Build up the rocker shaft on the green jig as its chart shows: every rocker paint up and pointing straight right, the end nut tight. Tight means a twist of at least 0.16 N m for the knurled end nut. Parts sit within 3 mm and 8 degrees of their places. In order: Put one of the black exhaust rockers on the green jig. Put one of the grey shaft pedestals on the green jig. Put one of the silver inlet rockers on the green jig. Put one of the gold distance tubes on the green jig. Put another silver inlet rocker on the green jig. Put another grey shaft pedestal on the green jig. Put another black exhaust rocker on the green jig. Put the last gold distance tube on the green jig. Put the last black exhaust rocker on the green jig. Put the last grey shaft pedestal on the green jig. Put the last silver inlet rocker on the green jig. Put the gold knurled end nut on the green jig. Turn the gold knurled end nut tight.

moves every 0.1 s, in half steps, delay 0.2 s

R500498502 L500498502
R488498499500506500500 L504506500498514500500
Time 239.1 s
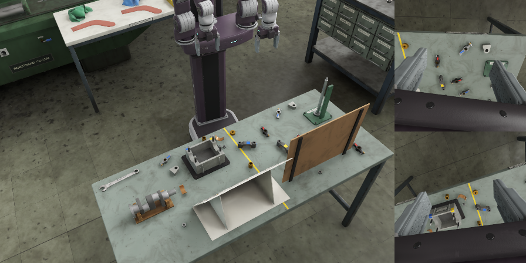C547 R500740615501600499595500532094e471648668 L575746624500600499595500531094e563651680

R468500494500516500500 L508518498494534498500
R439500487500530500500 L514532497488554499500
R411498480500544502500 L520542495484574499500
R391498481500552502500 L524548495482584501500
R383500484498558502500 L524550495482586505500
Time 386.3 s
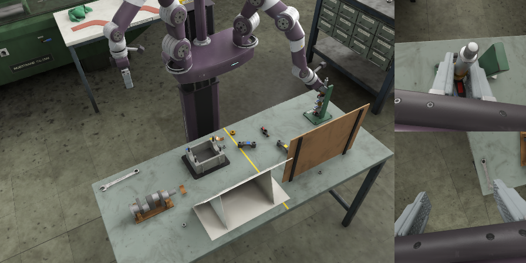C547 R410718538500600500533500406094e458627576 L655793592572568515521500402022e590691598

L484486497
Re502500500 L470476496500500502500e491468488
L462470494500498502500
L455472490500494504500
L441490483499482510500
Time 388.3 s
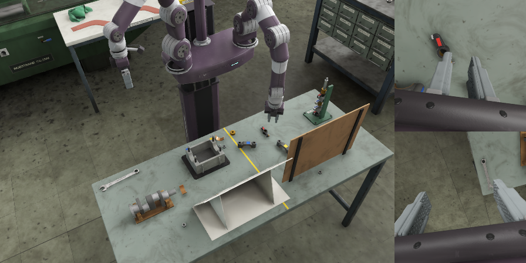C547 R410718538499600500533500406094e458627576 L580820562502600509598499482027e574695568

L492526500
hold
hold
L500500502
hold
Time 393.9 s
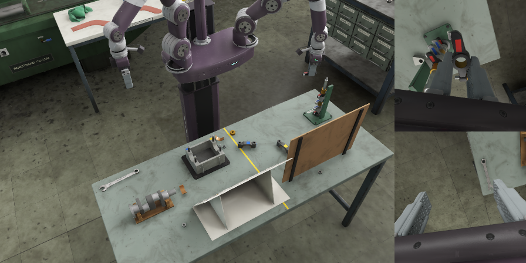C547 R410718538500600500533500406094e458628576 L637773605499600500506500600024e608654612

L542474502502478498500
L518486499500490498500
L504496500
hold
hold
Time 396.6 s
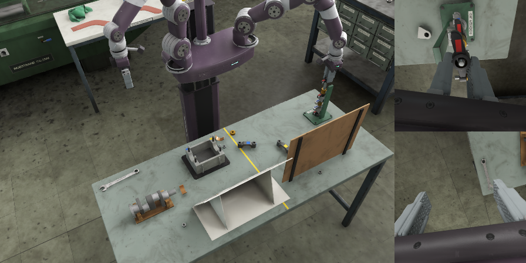C547 R411718538499600500533500406094e458628576 L653776592500600500479500598024e614664604

L500510502503500488508
L500518502505500480500
L502512502505502480500
L502502502503502482500
L502498502503500482500
L502498500503500484500
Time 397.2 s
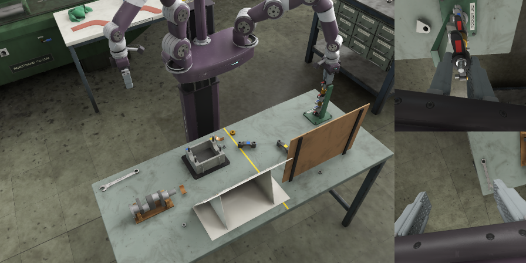C547 R410718538499600500533500406094e458628576 L653779592511599503479499598025e613664602

L500498500501500486500
L498498500501500488500
L498498500503500490500
L498498500503500490500
L498496500501500490500e490502495
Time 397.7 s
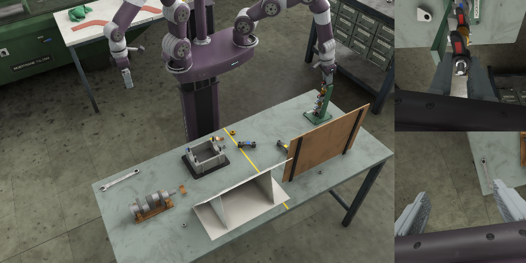C547 R411718538499600500533500406094e458628576 L654779592526597505480500598025e610662600

L498496500501500490500
L498498500503500488500
L498498500503500486500
L498498500503500484500e480508497
L498498500503500482500
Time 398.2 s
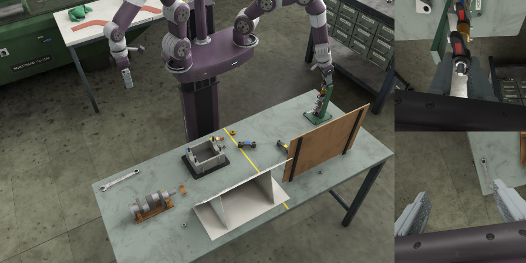C547 R411718538499600500533500406094e458627576 L654779592536593508480499598025e606663599

L498498500503500478500
L498498500505500472500
L498496500506500468500
L498498500506500470504
L500512500503500482500
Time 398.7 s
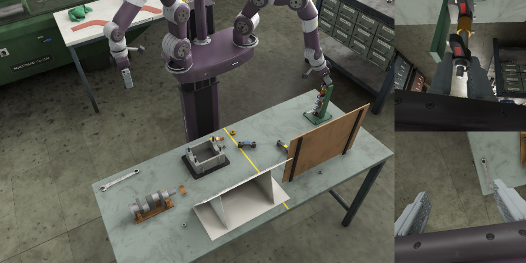C547 R411718538499600500533500406094e458628576 L654779592554583511480500598025e599668598

L500528500
Re500498500 L500534500e500534498
L498528500e498530498
Re500500500 L498518500e498520500
Re500498500 L498514500500500500500e498516502
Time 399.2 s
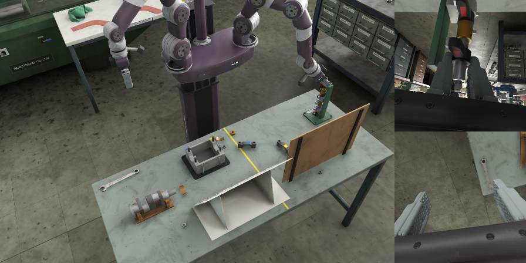C547 R410718538499600500533500406094e458628576 L654784592565574514479500598025e596676596

L498512500e498514500
Re502502500 L498510500e496514502
L498510500
hold
hold
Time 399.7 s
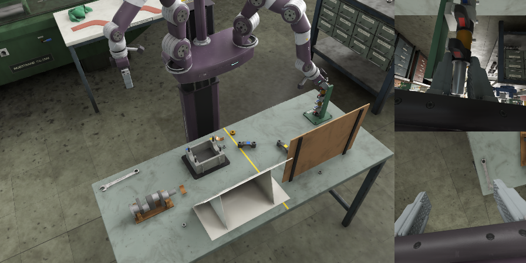C547 R410718538500600500533500406094e458628576 L654787592566574514479500598025e595680596

L498506502
L498504502500500502510
L498504502500500502507
hold
hold
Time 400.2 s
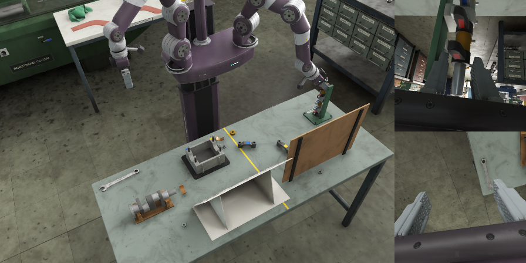C547 R410718538500600500533500406094e458628576 L654788592566574514479500598034e595681596

L498496500
L486482499
L472468495e470472504
L464458494e462464504
L460456492500498502529
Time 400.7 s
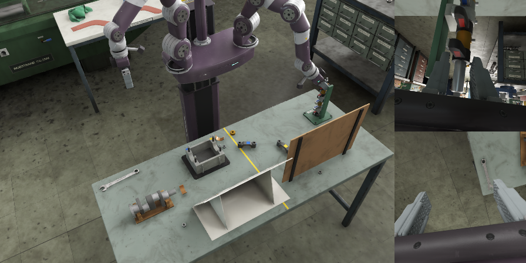C547 R411718538499600500533500406094e458628576 L652785592566574514479500598032e594679596

L451456482498488506500
L444466469497474512500
L456504454493452522500
L471546443488434531500
L481574433480422533500
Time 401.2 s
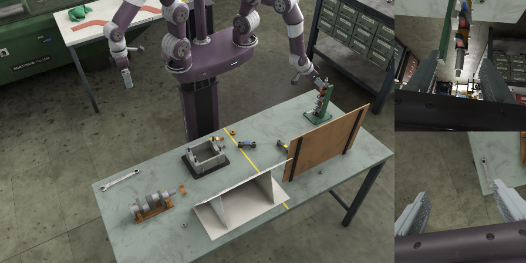C547 R410718538499600500533500406094e458627576 L641775587561577518471501596061e585668593

L486584429474418531500
L487588431465416528500
L485586433461416522500
L485582435459418516500
L485576439458424510500
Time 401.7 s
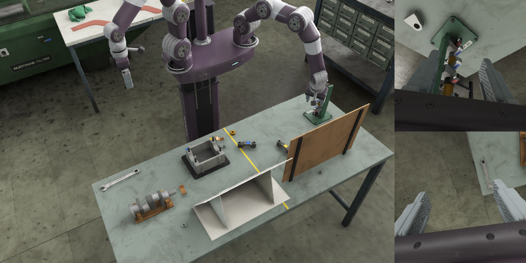C547 R411718537500600500533500406094e458627576 L635796568514595526411500546061e599681577

L490562450466438504500
L492542466476456499500
L495520482486476499500
L498506496
hold
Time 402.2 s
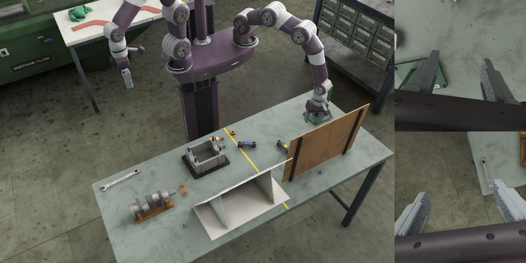C547 R411718538499600500533500406094e458627576 L632813554500600502400500491061e605696576

L500498502498500500500
hold
L500498502
hold
hold
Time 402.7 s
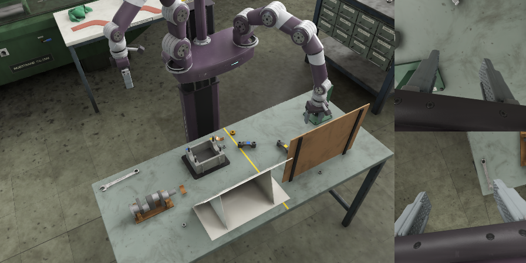C547 R411718538499600500533500406094e458627576 L632813554500600500401500490061e605697577

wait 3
B503504500
B510514500
L502500502 B518525500
B523532500
B523532500
B517524500
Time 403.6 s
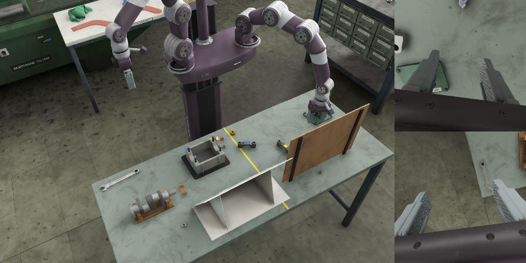C547 R415719537500600500533500406094e465627575 L637812553501600500400501490061e612697576

hold
hold
hold
hold
hold
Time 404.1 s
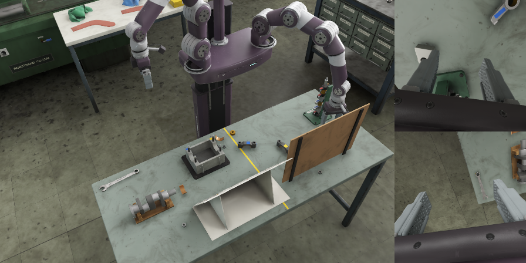C547 R431718535499600500533500406094e476627573 L652814551500600500401500490061e624696574

hold
hold
hold
hold
hold
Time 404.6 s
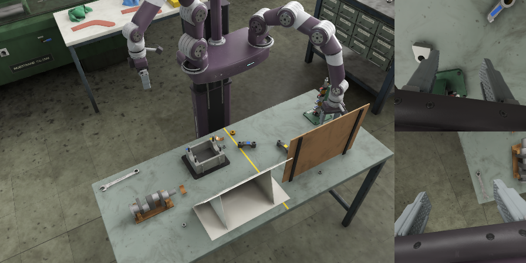C547 R430718535499600500534500406094e476627573 L651814551500600500401500490061e624697574

L514512507
L539530516
L561548525
L574558530
L563552527
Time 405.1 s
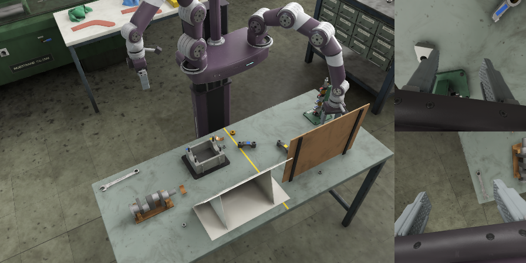C547 R428719535500600500533500406094e476627573 L653815552500600500400500490061e626701576

L545536520
L525516511
hold
L498500502
hold
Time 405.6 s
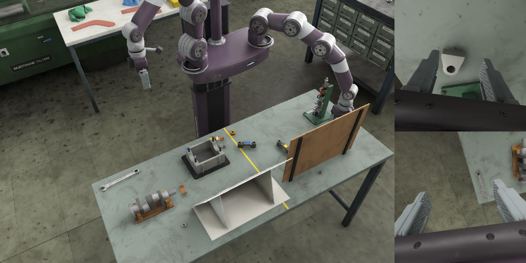C547 R429718535499600500533500406094e476627573 L669828558499600500400499490061e631717582

hold
hold
L500498500
L502496500
hold
hold
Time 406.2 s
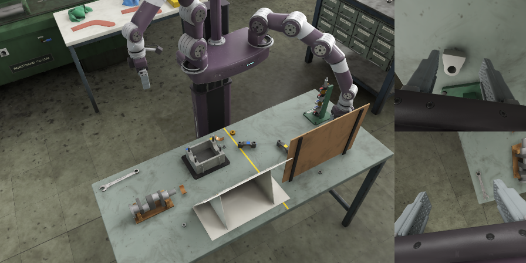C547 R429718535499600500533500406094e476627573 L669828559500600500400500490061e631717582

hold
L504520508500498500500
L511540515
L511542511
L504534506
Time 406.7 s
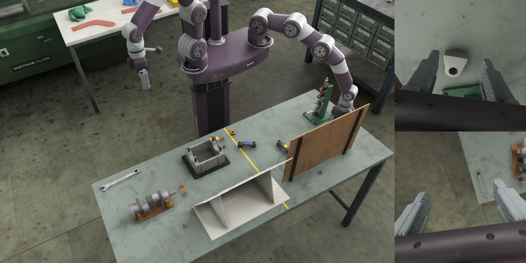C547 R429718535499600500533500406094e476627573 L669829559500600500401500490061e631719582

L500528502
L498522500
L496512500
hold
hold
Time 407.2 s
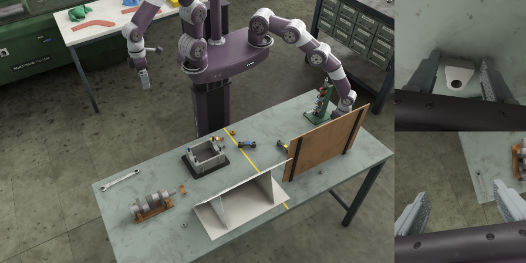C547 R429718535499600500533500406094e476627573 L671839560500600500401500489061e630731584

L500498502500500500460
L500498502500500500460
L498498502500500500460
hold
L498494500
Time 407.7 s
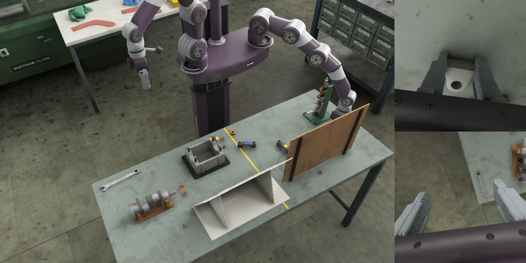C547 R429718535499600500533500406094e476627573 L671839560500600500401500489039e630731584

L500474500
L498446500
L482414497500496500500
L464392492500494500500
L439390485500490502500
L419398482502486502500
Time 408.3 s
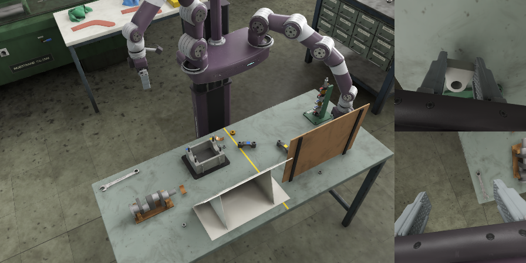C547 R429718535499600500533500406094e476627573 L669829560501600500401501488039e632718583

L409402487502484502500
L410400495500484504500
L423398514500482504500
L438394537502482504500
L457396562502482502500
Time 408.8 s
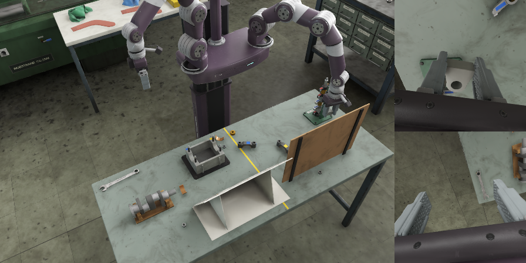C547 R429718535499600500533500406094e476627573 L649802556501600499403501476039e622684578

L474402581502484502500
L487408591502484502500
L495414590502484502500
L498434572502488502500
L499454550502492502500
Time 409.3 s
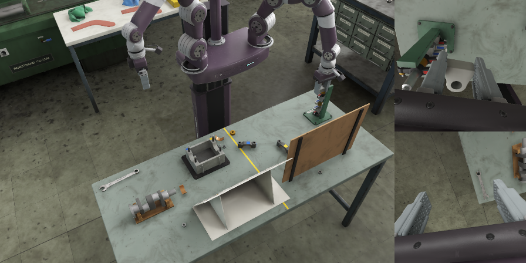C547 R429718535499600500533500406094e476627573 L639775573501600499408501461039e611657592

L499474526
L501490510
hold
hold
L522502501
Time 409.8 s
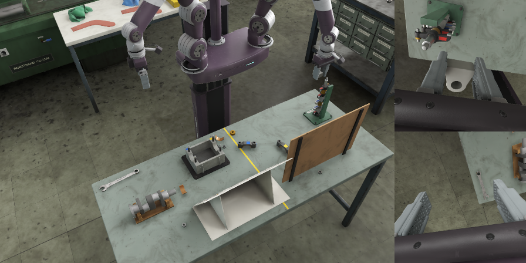C547 R429718535500600500533500406094e476627573 L638765585500600500410500456039e606648601

L546506502500498500500
L562510503
L568512503498498498500
L554520501
L534526502
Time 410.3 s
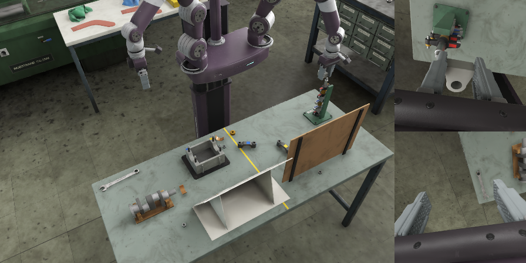C547 R429718535500600500533500406094e476627573 L647766585499600500411500455039e612652601

L514528501498500498500
L502528500
L498522500498500496500
L498514502496500496500
L498508502494500496500
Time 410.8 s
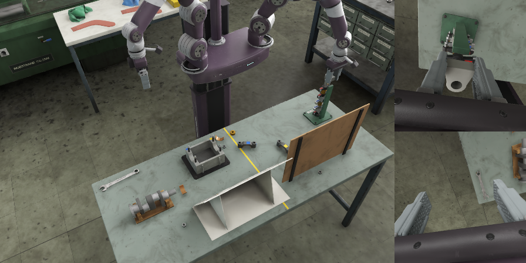C547 R429718535500600500533500406094e476627573 L655773585500600498411499454039e619659600

L498510502494500496500
hold
L498508502498500500500
hold
hold
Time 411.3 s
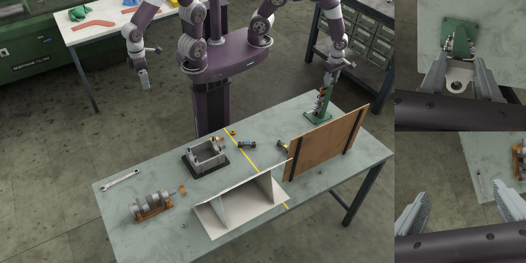C547 R429719535500600500533500406094e476627573 L655776585503600495411501454039e620660601

L500508500496500498505
L500522498494500496500
L500528498494500496500
L500526498494500496500
L500520498494500496500
